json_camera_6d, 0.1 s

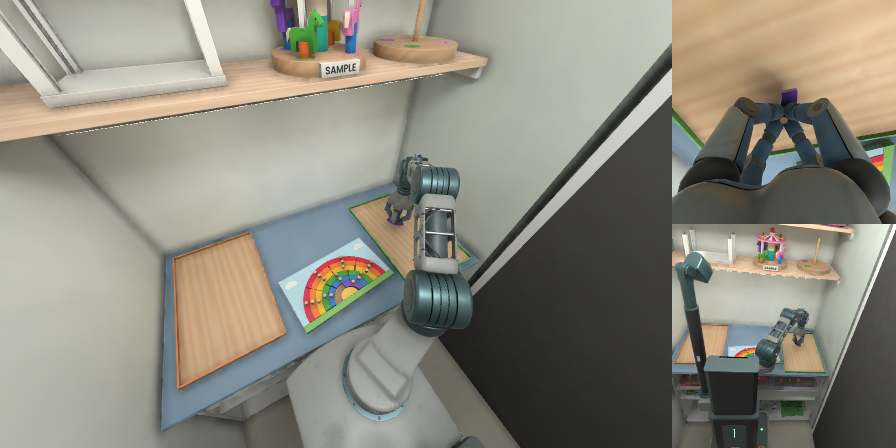R 272 -22 1013, 0 68 73, -55 61 -57, 7, tips 0 -13 157, 12 0 157, 0 13 157, -13 0 157. Base. Camera 788, 0 -69 -73
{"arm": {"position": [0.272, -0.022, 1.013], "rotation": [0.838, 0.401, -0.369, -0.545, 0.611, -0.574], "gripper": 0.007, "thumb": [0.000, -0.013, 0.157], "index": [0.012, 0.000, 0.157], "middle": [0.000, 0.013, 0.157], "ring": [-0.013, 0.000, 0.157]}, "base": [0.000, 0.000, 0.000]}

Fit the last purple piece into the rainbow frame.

{"arm": {"position": [0.259, -0.020, 0.991], "rotation": [0.773, 0.465, -0.432, -0.634, 0.562, -0.531], "gripper": 0.000, "thumb": [0.000, -0.003, 0.152], "index": [-0.003, 0.000, 0.149], "middle": [0.000, 0.000, 0.149], "ring": [0.001, 0.000, 0.149]}, "base": [0.000, 0.000, 0.000]}
